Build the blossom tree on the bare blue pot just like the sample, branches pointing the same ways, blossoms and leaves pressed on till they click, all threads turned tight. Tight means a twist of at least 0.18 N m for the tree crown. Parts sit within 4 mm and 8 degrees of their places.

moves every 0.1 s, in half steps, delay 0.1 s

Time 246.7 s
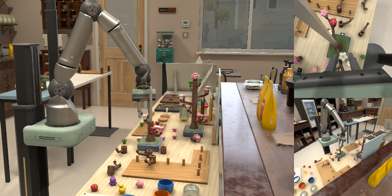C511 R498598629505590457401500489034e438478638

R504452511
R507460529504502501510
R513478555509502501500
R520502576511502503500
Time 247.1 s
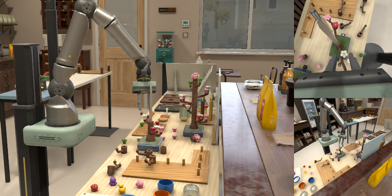C511 R499589633504591458401500489044e432476637

R522522589513502502500
R523532598515502501500
R522534602515504500500
R524534602515506500500
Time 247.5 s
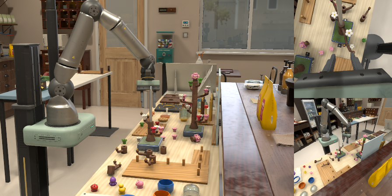C511 R504592651503594467400499491044e440479641

R523534600516508497500
R523534600518508496500
R526536601518508498500
R526536601519508500500
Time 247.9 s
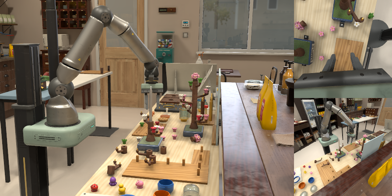C511 R509600674502598478400502497044e450485647

R524534602521510502500
R521536592521510502500
R519544578519510500500
R512546557515508500500
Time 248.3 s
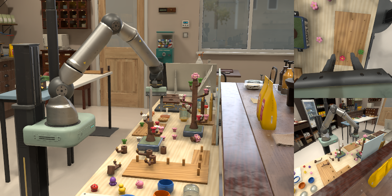C511 R514608695500600492400500504044e460493653

R505544530510504499500
R503532510
hold
hold
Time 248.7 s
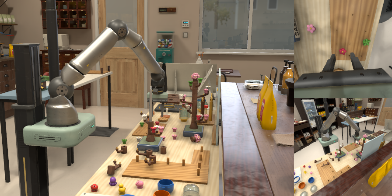C511 R516616704500600500400500508044e466499656

R499500498
hold
R499508498
R499522498
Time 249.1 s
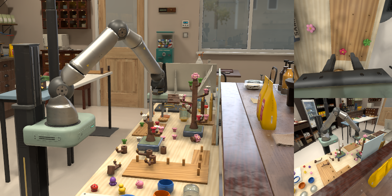C511 R516617704500600500400500508044e466499656

R499536498e511516515
R502542499
R501538502
R500530500
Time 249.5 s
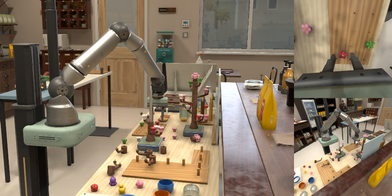C511 R516624703500600500400500508044e468502659

R500516500
R500506500
hold
R500500500500500500460
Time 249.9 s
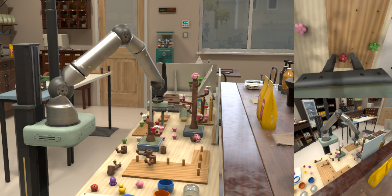C511 R516628703500600500400500508044e470505660

R500500500500500500460
R500500500500500500460
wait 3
R500500500500500500474
hold
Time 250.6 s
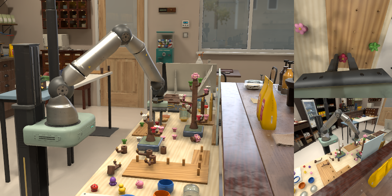C511 R516628703500600500400500508026e470505660

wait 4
R499482498
R498464494500502500500
R494452475500510500500
R491448451500518500500
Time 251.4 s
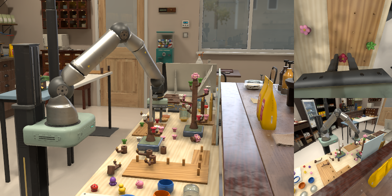C511 R515623702500600500400500509026e468502659

R485448425500526500500
R480452410500530500500
R478454404501532502500
R478454406499534503500
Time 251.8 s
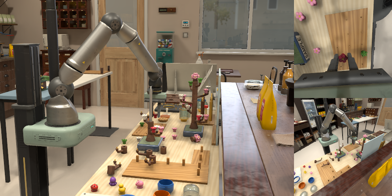C511 R512612685501600501404501529026e459492649

R480456406499534503500
R480454406500532500500
R480452404500532500500
R480454406498532501500
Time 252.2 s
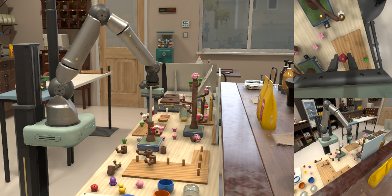C511 R507602664501600501415500552026e448482640

R481454407498532501500
R483458413500530500500
R486470431501522502500
R491486452499514503500
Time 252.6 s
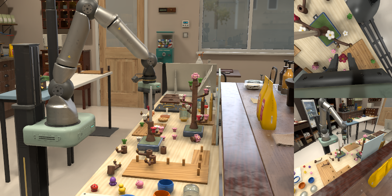C511 R503592644501600500429500571026e435476633

R497494476498508501500
hold
R500500500
hold
R500502500
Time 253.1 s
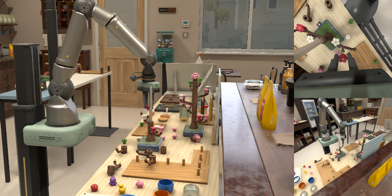C511 R502591640500600500433500574026e433475632

R500514500
R500528500
R498530501
R498526501
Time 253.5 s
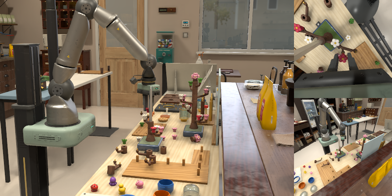C511 R503595640500600500433500574026e435476632

R500524500
R500522500
R500518500
R499520498
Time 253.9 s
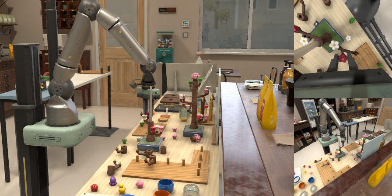C511 R502599640500600500433500574026e438477632

hold
R497516499
R497508499
R497498499
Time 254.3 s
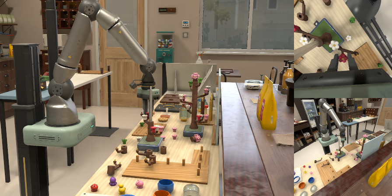C511 R502599640501600499433501574026e438477632

R499490498
R500484500
R500486500
hold
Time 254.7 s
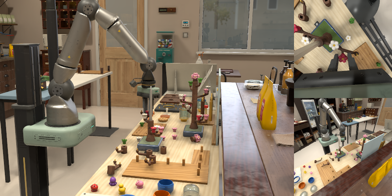C511 R502597640500600500433500574026e437477632

hold
hold
R500508500
R500514500500500500510
R500512500500500500509
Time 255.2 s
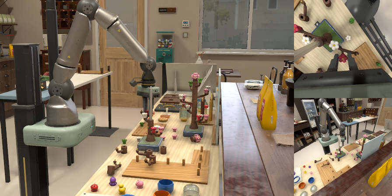C511 R502597640500600500433500574026e436477632

hold
hold
hold
hold
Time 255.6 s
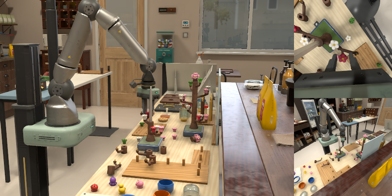C511 R502599640500600500433500574035e437477632

R500496500
R500482500
R500468500
R506468506498496501500
